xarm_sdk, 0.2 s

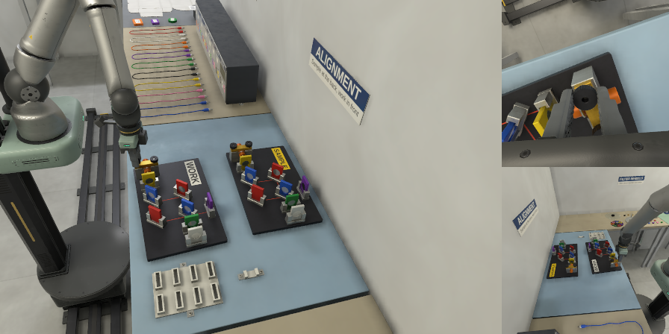R 321 -174 89, 0 0 -100, 24 97 0, 24. Base. Camera 394 -1094 869, 24 70 -67, 96 -27 7
arm.set_servo_cartesian([320.6, -174.4, 88.9, 179.9, 0.1, 166.0])
arm.set_gripper_position(188)
base.move(0.0, 0.0, 0.0)

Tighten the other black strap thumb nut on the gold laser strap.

arm.set_servo_cartesian([320.7, -174.4, 88.9, 179.9, 0.1, 167.0])
arm.set_gripper_position(281)
